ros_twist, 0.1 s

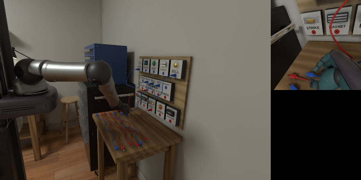R 589 164 41, 0 72 -69, 100 0 0, 10, tips 15 29 124, 15 65 125, 6 43 74, -10 40 66, -22 39 60. Base. Camera 200 -785 456, 46 86 -23, 89 -46 4

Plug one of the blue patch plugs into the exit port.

twist: {linear: {x: 0.000, y: 0.000, z: 0.000}, angular: {x: 0.00, y: 0.00, z: 0.00}}
gripper: {position: 0.010}
thumb: {thumb_x: 0.000, thumb_y: 0.000, thumb_z: 0.000}
index: {index_x: 0.000, index_y: 0.000, index_z: 0.000}
middle: {middle_x: 0.000, middle_y: 0.000, middle_z: 0.000}
ring: {ring_x: 0.000, ring_y: 0.000, ring_z: 0.000}
little: {little_x: 0.000, little_y: 0.000, little_z: 0.000}
cmd_vel: {linear: {x: 0.000, y: 0.000}, angular: {z: 0.00}}
